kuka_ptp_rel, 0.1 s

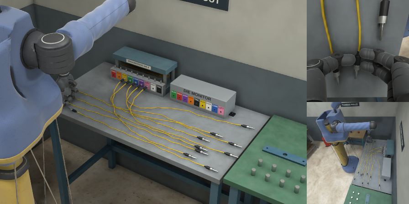R joints 93 3 -126 106 -55 -7 24, 568 106 2, -1 0 -100, -97 23 1, 8, tips 0 -16 158, 15 12 160, -15 15 160. Torso joints 843. Base. Camera -1208 -1220 1414, 76 35 -55, 41 -91 0

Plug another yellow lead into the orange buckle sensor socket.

GRIP(0.0)
SET_thumb({thumb_x 0.0, thumb_y 6.5, thumb_z -4.4})
SET_index({index_x 0.0, index_y -5.9, index_z -3.3})
SET_middle({middle_x 0.0, middle_y -5.1, middle_z -3.5})
